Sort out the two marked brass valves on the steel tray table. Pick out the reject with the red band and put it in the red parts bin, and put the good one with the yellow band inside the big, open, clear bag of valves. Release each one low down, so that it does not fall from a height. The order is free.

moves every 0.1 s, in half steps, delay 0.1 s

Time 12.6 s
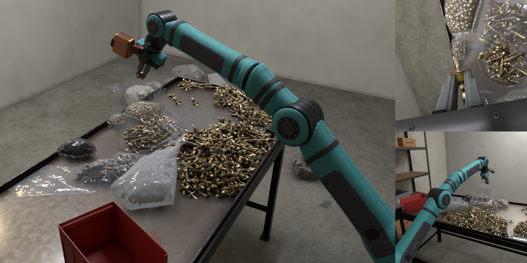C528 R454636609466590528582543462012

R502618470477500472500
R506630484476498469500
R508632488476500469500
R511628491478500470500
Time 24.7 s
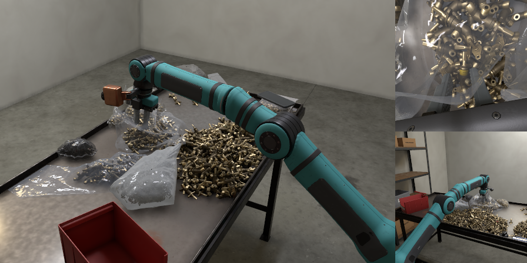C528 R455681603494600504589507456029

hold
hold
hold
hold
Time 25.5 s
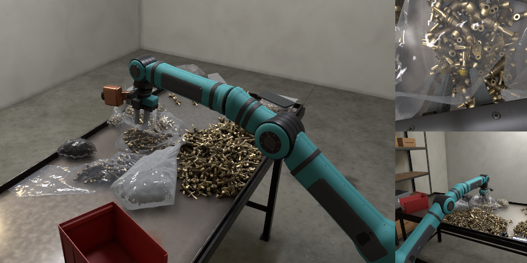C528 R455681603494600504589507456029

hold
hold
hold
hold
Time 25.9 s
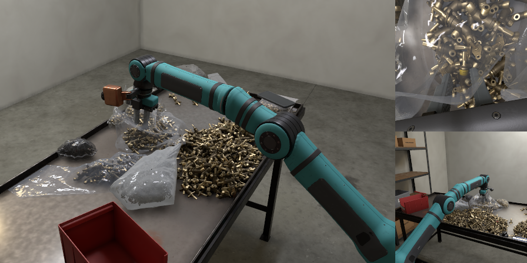C528 R455681603494600504589507456029

hold
hold
hold
hold
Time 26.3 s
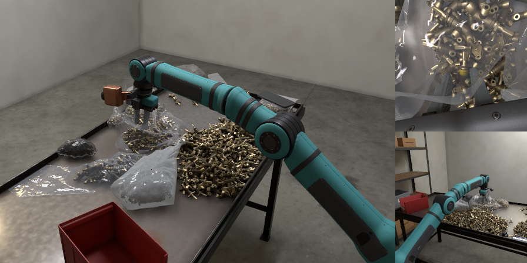C528 R455681603494600504589507456029

hold
hold
hold
hold
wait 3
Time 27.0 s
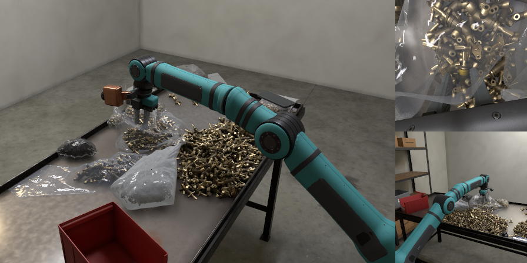C528 R455681603494600504589507456029

hold
hold
hold
hold
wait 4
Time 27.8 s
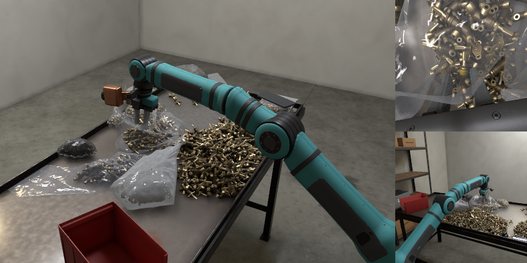C528 R455681603494600504589507456029

hold
hold
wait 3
R501472498503500503500
R500444500508500509500
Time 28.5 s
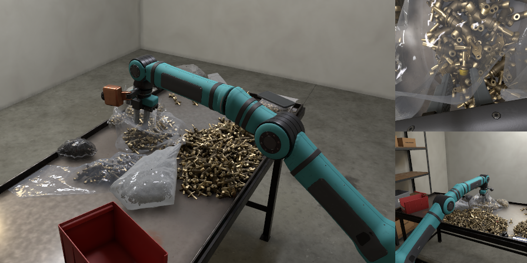C528 R455681603494600504589507456029

R497404500513502516500
R497376500517502523500
R494358500519504527500
R496350502521504528500
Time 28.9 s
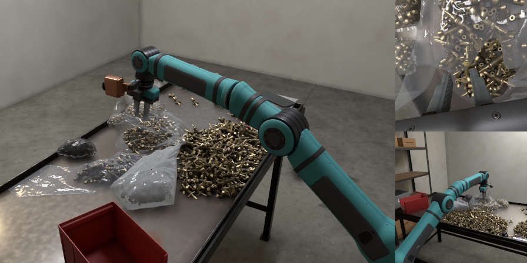C528 R455666604485598511588518456029

R500348503521504528500
R509356505519504527500
R530384505511514520500
R553420506501526514500
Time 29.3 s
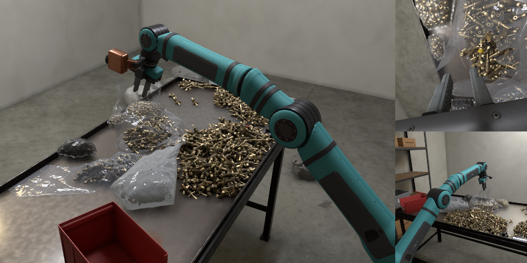C528 R455643605471593522583536457029

R577460506490536505500
R591484507486542501500
R604498508481544497500
R610506507481544497500
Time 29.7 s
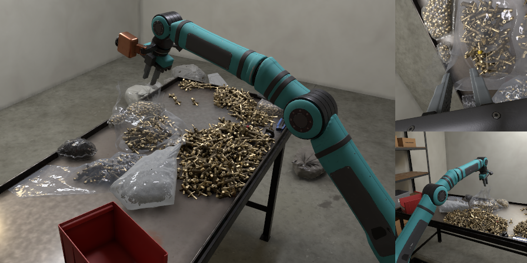C528 R467636606472593523571536440029

R613510507480544496500
R613512507480544496500
R611514506480546496500
R611516506480546496500
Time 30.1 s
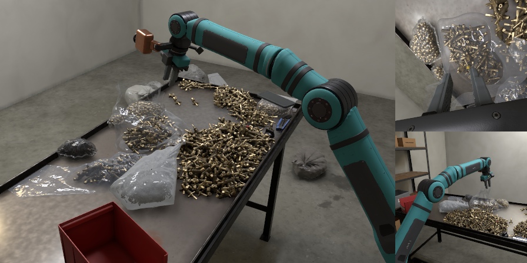C528 R482638608478596519556528422029

R611516506480546496500
R608520506480544496500
R608522506480544496500
R607526505480544496500
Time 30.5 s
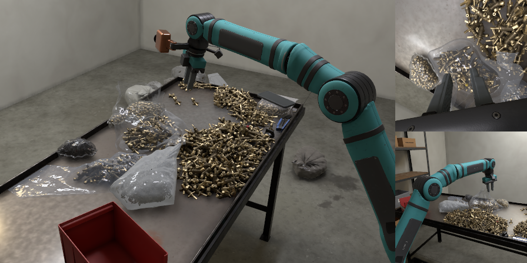C528 R500641609484598513535518408029

R607526505480546496500
R604530505480546496500
R604530505480544496500
R604534505480544496497
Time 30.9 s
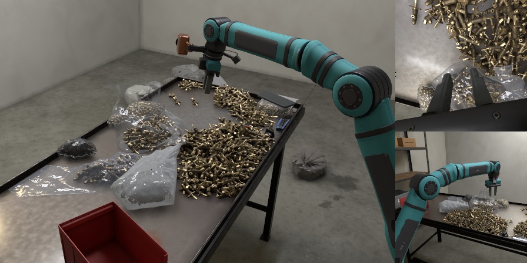C528 R517646610488599505510506401029

R602536504480544496500
R602538504480546496500
R601540505480544496500
R603542506480544496500
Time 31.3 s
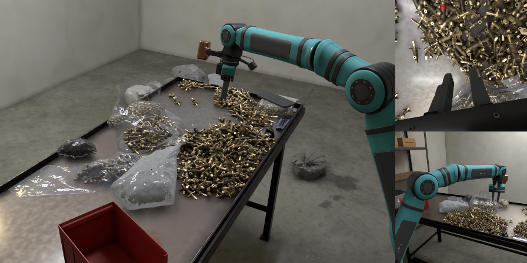C528 R534652611490599496485494401026

R604542505480544496500
R600542504481544497500
R587538503484538497500
R567528502487528497500
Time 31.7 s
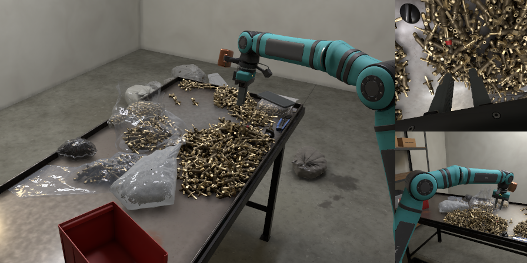C528 R551660613490599487460484410026

R541516501493516496500
hold
R507500498
R501498496500500500500
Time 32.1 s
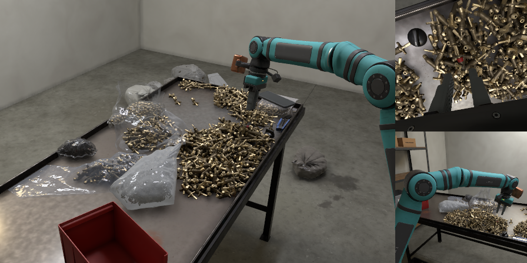C528 R559664613489598482449479417026

hold
hold
R497520495500494500500
R495542490500488500500
R492564488500482500500
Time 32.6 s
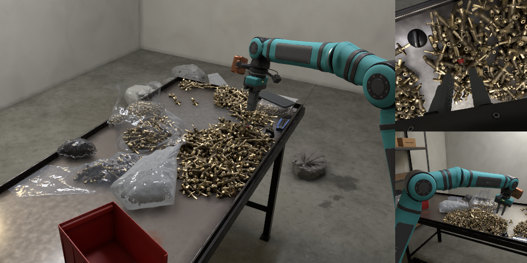C528 R559665613489598482450479416026

R492566488502482501500
R494560489502486501500
R495548490
R496542489
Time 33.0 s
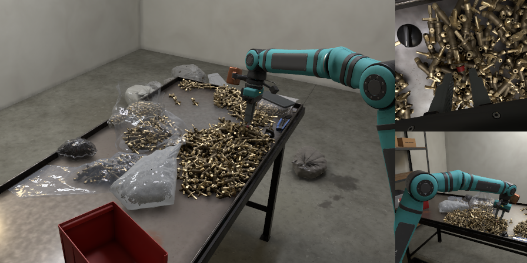C528 R558676611491598481458479412026

R498534490
R498524493
hold
hold
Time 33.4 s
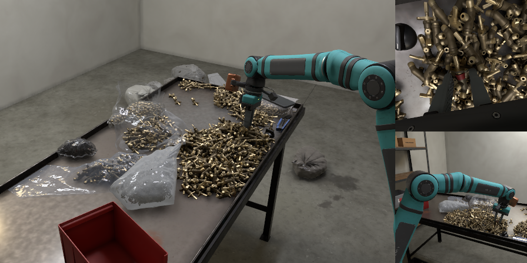C528 R557682610491598481459479411026

R500500497500500500474
hold
hold
hold
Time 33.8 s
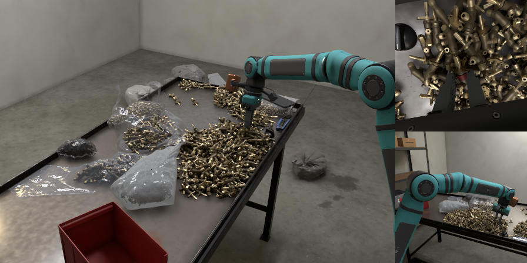C528 R557682610491598481459479411018

hold
hold
hold
hold
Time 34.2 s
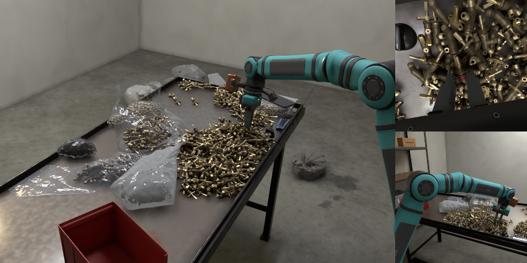C528 R557682610491598481459479411018

hold
hold
R502474501
R503450503
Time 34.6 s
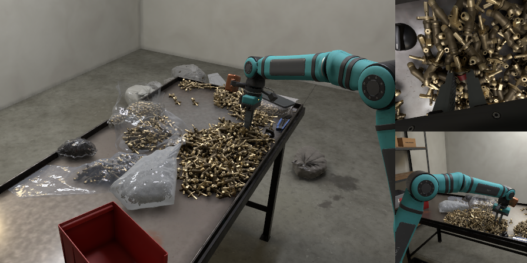C528 R557682610491598481459479411018

R498424493500498500500
R488412474500494500500
R470410443503490500500
R455414414503486500500
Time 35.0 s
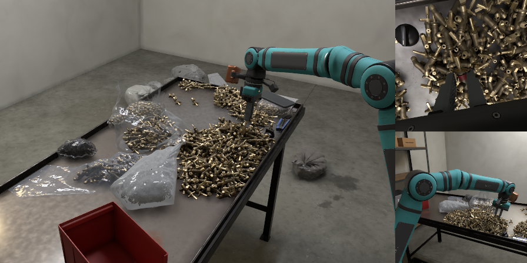C528 R556670608492598481461479410018

R445420392503484500500
R440428383502484501500
R438436378502486501500
R437442374502486501500
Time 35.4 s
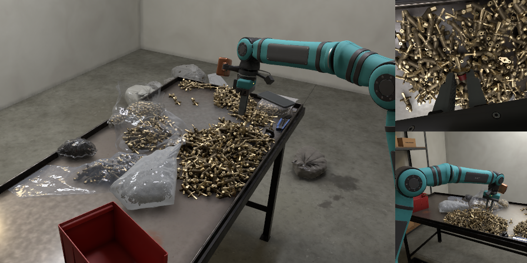C528 R546658590493598482469481407018

R436448371502486501500
R435454370502486501500
R435462370502484501500
R435468373503480503500
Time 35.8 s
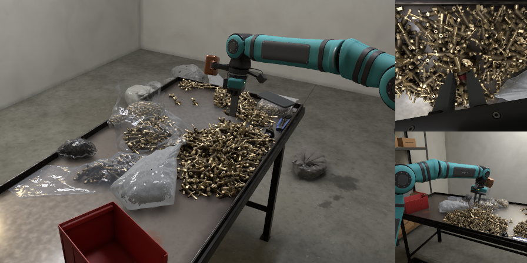C528 R535650569495598483477482404018

R438476378506472502500
R440482383506464502500
R439486381506462502500
R437490377506464502500
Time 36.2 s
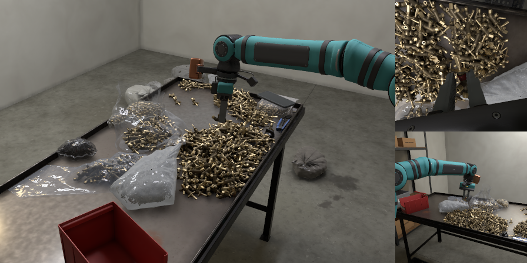C528 R525648550496599486494486401018

R435490370504470501500
R433492366504474501500
R430494366504476501500
R430494366504474501500
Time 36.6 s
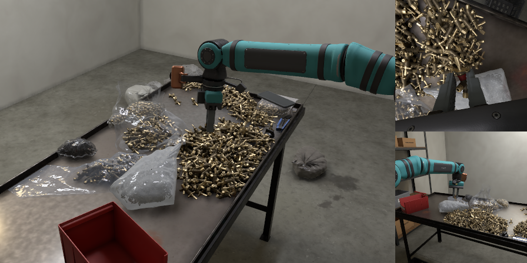C528 R514647529498599489511489401018

R432492368504474501500
R432492368503474503500
R432492368503476503500
R432492368503476503500
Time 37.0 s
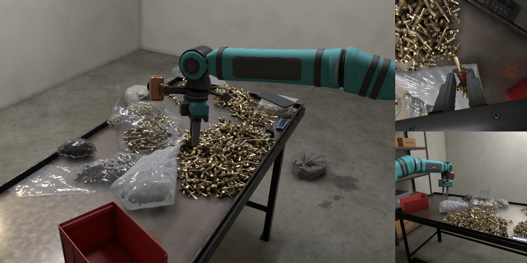C528 R504646510499600491524491403018

R432492368502476501500
R432492368503476500500
R431494369504474501500
R431494369504474501500
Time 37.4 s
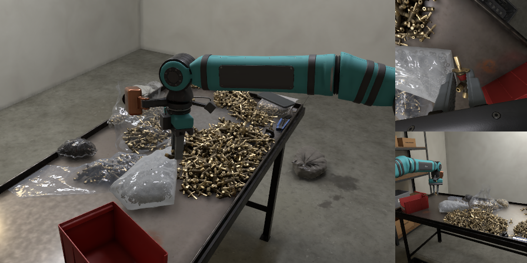C528 R491645486500600494538494408018

R432492368503474503500
R432492368503476503500
R433492369503476503500
R433492369503476503500
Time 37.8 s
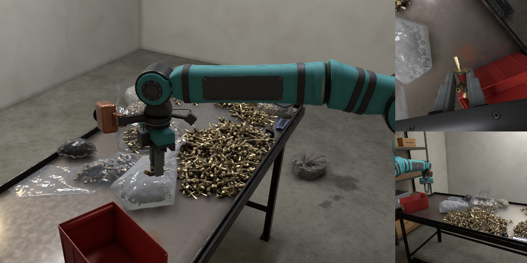C528 R479644465500600496551497414018

R432492370503476500500
R432492370503476500500
R432494370503474500500
R435494373503476503500
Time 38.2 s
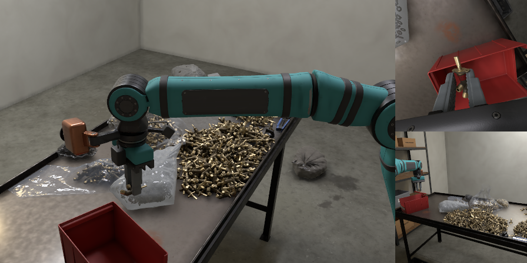C528 R468643443501600499563498422018

R445494392503478503500
R457494415502484501500
R475494449
hold
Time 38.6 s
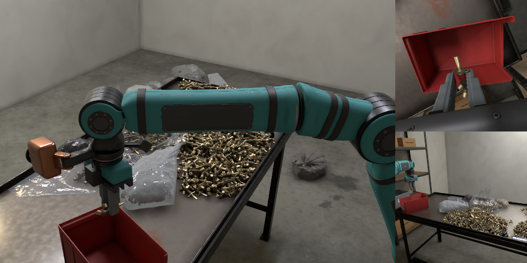C528 R460643429500600500570500429018

hold
hold
R503496500
hold
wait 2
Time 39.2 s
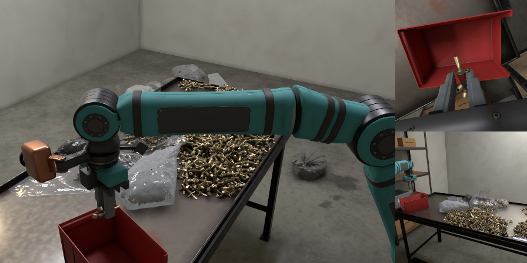C528 R459643427500600500571500429018

R505496504
hold
hold
R503496503
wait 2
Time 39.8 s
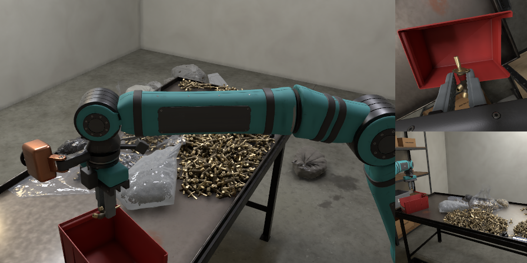C528 R459643427500600500571500429018

R502522504500502500500
R503550505500506500500
R505590510500512500500
R505618510500516500500
R506636508
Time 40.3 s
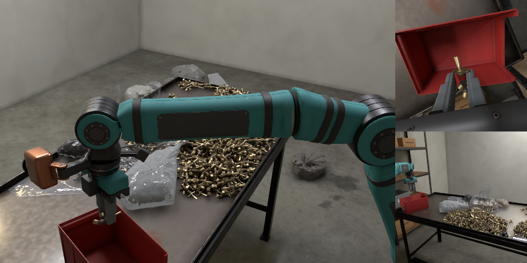C528 R459650428500600500569500427018

R505642507
R505632504
R503614503
R503588500
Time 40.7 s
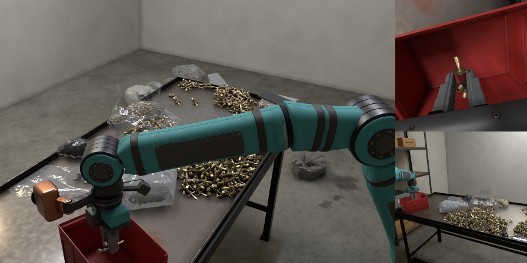C528 R460675429501600500565500424018

R503564500
R503550500
R502540501500500503523
R502528501
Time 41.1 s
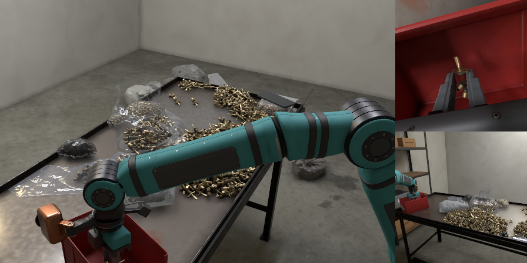C528 R460687429501600500565500424021

hold
R503502500500500500500
hold
hold
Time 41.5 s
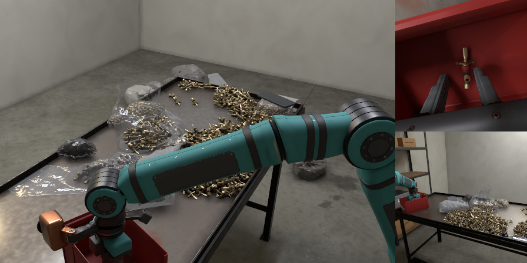C528 R460690429500600500565500424041

hold
R502472501500500500509
R502446501500500500526
R502406501
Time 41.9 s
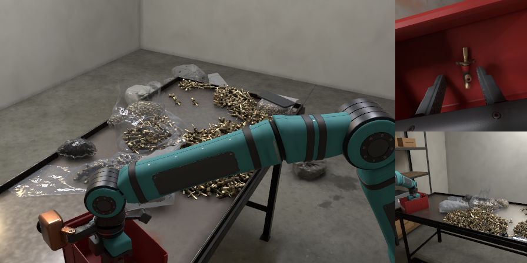C528 R460688429500600500565500424060

R503378500500500500518
R504360501
R504354501500500500517
R503354500
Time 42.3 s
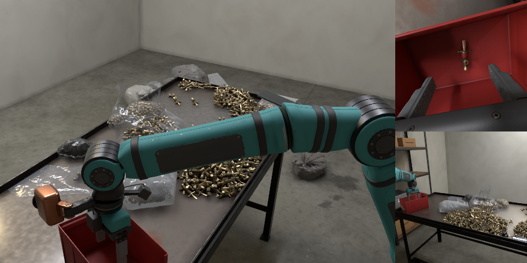C528 R460667429500600500565500424102

R503360500500500500508
R503378500
R504404501
R502440501
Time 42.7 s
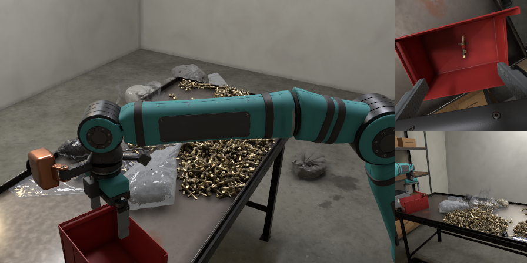C528 R460648429500600500565500424110

hold
R503488500
hold
hold
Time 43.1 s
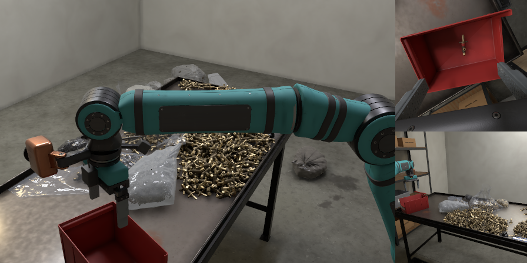C528 R460643429500600500565500424110

hold
hold
hold
hold
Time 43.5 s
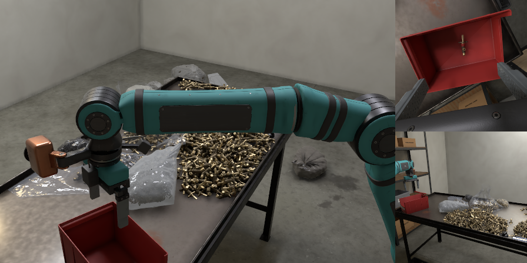C528 R460643429500600500565500424110

hold
hold
hold
hold
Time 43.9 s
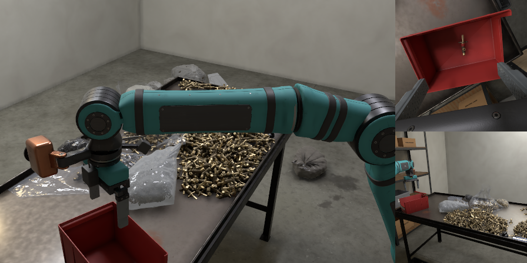C528 R460643429500600500565500424110

done
